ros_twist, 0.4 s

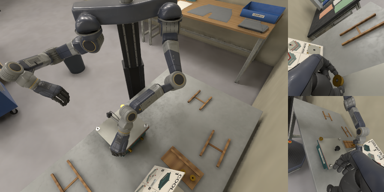R 266 -436 322, 0 -1 -100, 26 97 -1, 40, tips 15 19 124, 21 74 126, 4 74 125, -13 75 122, -28 76 109. L 529 -190 126, 0 0 -100, -76 65 0, 17, tips 16 -25 124, 15 -69 125, 6 -44 70, -10 -41 62, -22 -41 55. Base. Camera 855 -88 916, -64 10 -76, 22 97 -5

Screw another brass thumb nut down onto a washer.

right_twist: {linear: {x: 0.000, y: 0.000, z: 0.000}, angular: {x: 0.00, y: 0.00, z: 0.00}}
right_gripper: {position: 0.040}
right_thumb: {thumb_x: 0.000, thumb_y: 0.000, thumb_z: 0.000}
right_index: {index_x: 0.000, index_y: 0.000, index_z: 0.000}
right_middle: {middle_x: 0.000, middle_y: 0.000, middle_z: 0.000}
right_ring: {ring_x: 0.000, ring_y: 0.000, ring_z: 0.000}
right_little: {little_x: 0.000, little_y: 0.000, little_z: 0.000}
left_twist: {linear: {x: 0.000, y: 0.000, z: 0.000}, angular: {x: 0.00, y: 0.00, z: 0.00}}
left_gripper: {position: 0.000}
left_thumb: {thumb_x: -0.010, thumb_y: -0.027, thumb_z: -0.006}
left_index: {index_x: 0.007, index_y: 0.028, index_z: -0.007}
left_middle: {middle_x: 0.000, middle_y: 0.000, middle_z: 0.000}
left_ring: {ring_x: 0.000, ring_y: 0.000, ring_z: 0.000}
left_little: {little_x: 0.000, little_y: 0.000, little_z: 0.000}
cmd_vel: {linear: {x: 0.000, y: 0.000}, angular: {z: 0.000}}
